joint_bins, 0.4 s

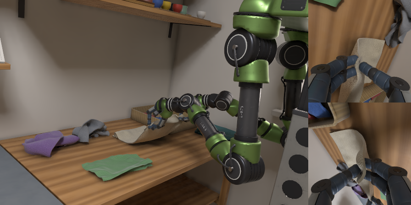R joints -27 -18 135 -30 -44 -132, 482 -57 148, 58 30 -76, -81 18 -55, 0, tips 0 -6 143, 12 8 145, -12 7 145. L joints -19 -17 133 -33 -48 -145, 504 150 136, 58 0 -82, 81 15 57, 0, tips 0 7 143, 12 -10 145, -12 -10 145. Torso joints 588. Base. Camera -286 1082 533, 63 -74 -23, -74 -66 13

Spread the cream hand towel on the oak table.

97 98 119 68 134 185 0 128 128 128 128 128 128 128 128 128 112 95 122 86 146 181 0 128 128 128 128 128 128 128 128 128 128 128 128 128
